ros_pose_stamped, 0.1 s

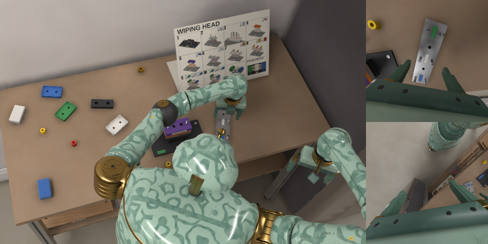R 300 -323 307, 0 0 -100, 0 100 0, 110. L 569 -30 64, -1 -1 -100, 25 -97 0, 80. Base. Camera -357 3 1506, 50 7 -86, 30 -95 9
right_pose: {position: {x: 0.2999, y: -0.3235, z: 0.3072}, orientation: {x: -0.001, y: 1.000, z: 0.000, w: 0.000}}
right_gripper: {position: 0.1100}
left_pose: {position: {x: 0.5694, y: -0.0298, z: 0.0643}, orientation: {x: 0.992, y: 0.127, z: -0.007, w: 0.003}}
left_gripper: {position: 0.0798}
base: {forward: 0.0000, left: 0.0000, turn_left: 0.000}

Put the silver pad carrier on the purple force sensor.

right_pose: {position: {x: 0.2998, y: -0.3232, z: 0.3073}, orientation: {x: -0.001, y: 1.000, z: 0.000, w: 0.000}}
left_pose: {position: {x: 0.5716, y: -0.0311, z: 0.0558}, orientation: {x: 0.994, y: 0.106, z: -0.002, w: 0.004}}
base: {forward: 0.0001, left: -0.0001, turn_left: 0.000}
